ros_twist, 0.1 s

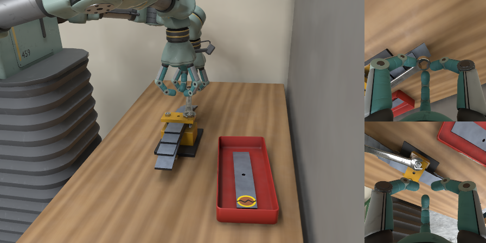R 485 55 1012, 0 0 -100, 0 -100 0, 27, tips 0 -22 132, 19 11 132, -18 11 132. L 475 268 942, -2 9 -100, -4 100 9, 22, tips 0 19 130, 25 -12 134, -10 -5 127. Base. Camera 698 -824 1368, -21 87 -44, 98 21 -4

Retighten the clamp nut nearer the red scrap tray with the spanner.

right_twist: {linear: {x: 0.000, y: 0.000, z: 0.000}, angular: {x: 0.00, y: 0.00, z: 0.00}}
right_gripper: {position: 0.027}
right_thumb: {thumb_x: 0.000, thumb_y: 0.000, thumb_z: 0.000}
right_index: {index_x: 0.000, index_y: 0.000, index_z: 0.000}
right_middle: {middle_x: 0.000, middle_y: 0.000, middle_z: 0.000}
left_twist: {linear: {x: 0.000, y: 0.000, z: 0.000}, angular: {x: -0.03, y: 0.01, z: -0.06}}
left_gripper: {position: 0.007}
left_thumb: {thumb_x: 0.000, thumb_y: -0.011, thumb_z: -0.009}
left_index: {index_x: 0.000, index_y: 0.000, index_z: 0.000}
left_middle: {middle_x: 0.000, middle_y: 0.000, middle_z: 0.000}
cmd_vel: {linear: {x: 0.000, y: 0.000}, angular: {z: 0.00}}
